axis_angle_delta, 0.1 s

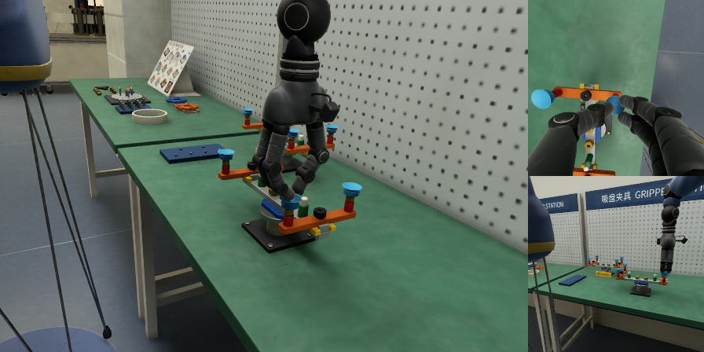R 498 -543 185, 3 0 -100, -100 -3 -3, 8, tips 0 -16 176, 15 14 178, -15 14 178. Base. Camera 152 -1046 446, 46 80 -38, 88 -48 6

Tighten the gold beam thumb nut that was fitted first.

position: 0.0 0.0 0.0; gripper: 1.0; thumb: 0.0 -0.1 0.0; index: 0.0 0.1 0.0; middle: 0.0 0.1 0.0
base: 0.0 0.0 0.0
